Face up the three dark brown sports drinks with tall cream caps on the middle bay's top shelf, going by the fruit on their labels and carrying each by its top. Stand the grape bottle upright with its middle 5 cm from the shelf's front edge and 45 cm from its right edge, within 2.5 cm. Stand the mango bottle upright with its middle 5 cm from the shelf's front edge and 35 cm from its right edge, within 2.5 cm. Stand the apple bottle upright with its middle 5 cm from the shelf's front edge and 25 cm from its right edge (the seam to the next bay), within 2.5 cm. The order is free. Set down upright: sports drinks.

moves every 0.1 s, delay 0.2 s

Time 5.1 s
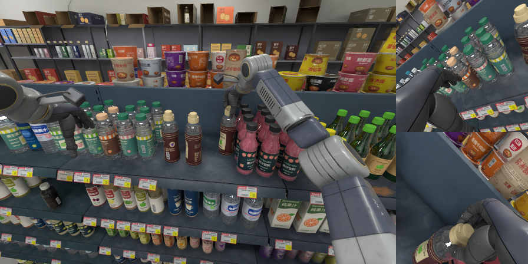C528 R532564409498599514486486598035t515521624i521571626m503571626r488564622l472567609e569556317 L418559349497598520514521403096t515512623i521394624m504394625r487393622l472396602e379561266

Rt501519496
R502498499t501520495
Ri499488497
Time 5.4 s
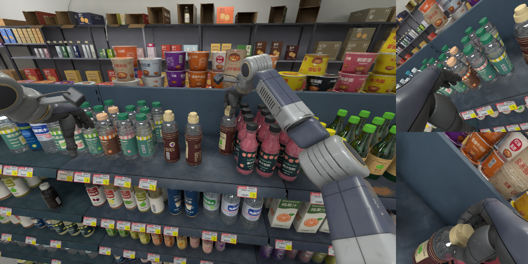C528 R532564409498599514486486598035t516521624i521571626m504570626r488563622l472566609e569556317 L418559349497598521514521403096t515512623i521394624m504394625r487393622l472396602e379561266

Rt501521495
hold
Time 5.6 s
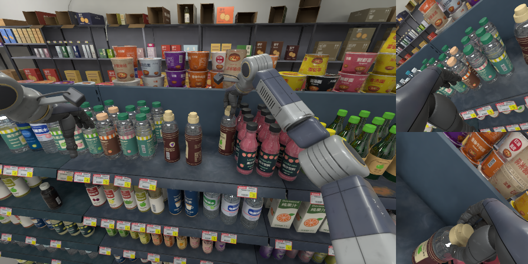C528 R532564409498599514486486598035t516521624i521571626m504571626r488563622l472566609e569556317 L418559349497598520514521403096t515512623i521394624m504394625r487393622l472396602e379561266

Rt501522495i499487497
R500497497t501522494m500491497
R500493497t501523494
R499489494i500486496
